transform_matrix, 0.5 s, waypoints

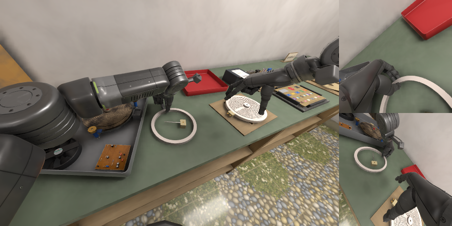R 490 -358 138, 0 0 -100, 79 61 0, 96, tips 15 -12 123, 24 106 124, 7 106 125, -10 41 66, -22 39 60. L 625 -102 19, -10 -4 -99, -97 -22 11, 7, tips 15 -36 124, 24 -58 126, 6 -57 125, -10 -43 56, -22 -42 51. Base. Head -12 28. Camera 237 -21 386, 69 -18 -70, -19 -98 6
right matrix: -0.613 0.790 0.000 0.490 0.790 0.613 0.001 -0.358 0.001 0.001 -1.000 0.138; gripper: 0.096; thumb: 0.015 -0.012 0.123; index: 0.024 0.106 0.124; middle: 0.007 0.106 0.125; ring: -0.010 0.041 0.066; little: -0.022 0.039 0.060
left matrix: 0.224 -0.969 -0.101 0.625 -0.975 -0.221 -0.040 -0.102 0.017 0.108 -0.994 0.019; gripper: 0.007; thumb: 0.015 -0.036 0.124; index: 0.024 -0.058 0.126; middle: 0.006 -0.057 0.125; ring: -0.010 -0.043 0.056; little: -0.022 -0.042 0.051
base: 0.000 0.000 0.000
head: -0.201 0.481

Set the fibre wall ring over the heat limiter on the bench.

right matrix: -0.613 0.790 0.000 0.490 0.790 0.613 0.001 -0.358 0.001 0.000 -1.000 0.138; index: 0.023 0.106 0.124; ring: -0.010 0.041 0.065; little: -0.021 0.039 0.060
left matrix: 0.224 -0.969 -0.102 0.625 -0.975 -0.221 -0.040 -0.102 0.016 0.109 -0.994 0.020; gripper: 0.014; thumb: 0.015 -0.032 0.124; index: 0.023 -0.062 0.125; middle: 0.006 -0.061 0.125; little: -0.022 -0.042 0.050
